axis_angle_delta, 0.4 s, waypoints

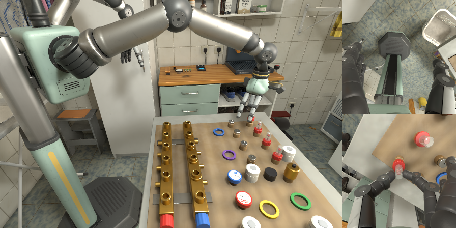R 572 -666 93, 1 0 -100, -100 0 -1, 10, tips 0 -15 144, 23 87 140, 0 13 146, -23 87 140. L 408 -47 239, 0 0 -100, 0 -100 0, 126, tips 0 76 145, 23 -74 147, 0 -74 147, -23 -74 147. Base. Camera -132 -881 482, 60 61 -52, 70 -71 -4

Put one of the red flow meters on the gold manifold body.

right position: -4.8 2.4 3.2; rotation: 0.00 0.00 1.00 16.9; gripper: 0.0; thumb: 0.0 1.4 -0.6; index: 0.0 -0.7 0.4; middle: 0.0 -2.0 -0.9; ring: 0.0 -0.7 0.4
left position: 0.0 0.0 0.1; rotation: -0.77 -0.64 0.02 0.1
base: 0.0 0.0 0.1
